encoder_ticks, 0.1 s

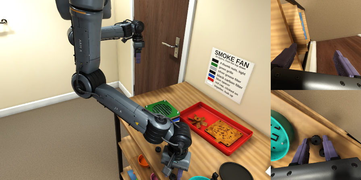R joints -12 -2 35 88 -21 -75 -77, 281 -433 827, 0 0 -100, -88 47 0, 36. L joints -31 -8 14 129 5 -97 -21, 240 314 991, 0 0 -100, 0 100 0, 94. Torso joints 727. Base. Camera 89 -836 1482, 10 84 -54, 99 -12 0
1910,2023,2451,3044,1812,1191,1170,36,1698,1960,2207,3515,2109,939,1807,94,727,0,0,2048

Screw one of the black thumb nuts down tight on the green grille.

1912,2034,2439,3017,1820,1215,1173,36,1698,1960,2207,3515,2109,940,1807,94,727,0,0,2048
